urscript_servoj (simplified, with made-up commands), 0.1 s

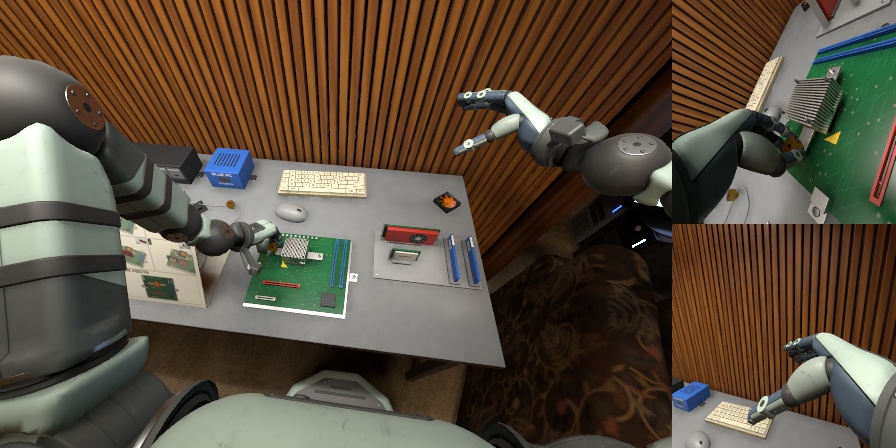R joints 143 68 49 120 12 3 -15, 530 -146 398, 26 82 -51, 94 -8 34, 81, tips 13 -10 103, 18 89 104, 3 90 105, -11 90 102. L joints 129 17 -9 125 -23 25 -49, 452 222 55, 3 1 -100, -91 42 -2, 12, tips 21 -27 104, 22 -55 106, 3 -48 104, -8 -36 47. Torso joints 727. Base. Head 7 54. Camera 128 13 650, 57 7 -82, 12 -99 0
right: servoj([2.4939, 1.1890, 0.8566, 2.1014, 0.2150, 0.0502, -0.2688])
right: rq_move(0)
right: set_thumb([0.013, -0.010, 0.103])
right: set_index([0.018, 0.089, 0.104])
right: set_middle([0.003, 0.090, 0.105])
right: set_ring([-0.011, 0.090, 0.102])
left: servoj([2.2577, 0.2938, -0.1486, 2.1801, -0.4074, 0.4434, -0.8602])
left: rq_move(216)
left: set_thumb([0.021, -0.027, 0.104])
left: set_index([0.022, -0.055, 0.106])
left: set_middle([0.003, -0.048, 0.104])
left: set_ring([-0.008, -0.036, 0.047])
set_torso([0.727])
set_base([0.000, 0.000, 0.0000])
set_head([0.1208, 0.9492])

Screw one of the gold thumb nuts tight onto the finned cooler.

right: servoj([2.4961, 1.1965, 0.8553, 2.1025, 0.2161, 0.0461, -0.2724])
left: servoj([2.2587, 0.2871, -0.1362, 2.1905, -0.4154, 0.4364, -0.8598])
left: rq_move(253)
left: set_thumb([0.018, -0.048, 0.096])
left: set_index([0.019, -0.042, 0.102])
left: set_middle([0.004, -0.040, 0.100])
left: set_ring([-0.008, -0.035, 0.048])
set_base([0.000, 0.000, -0.0002])
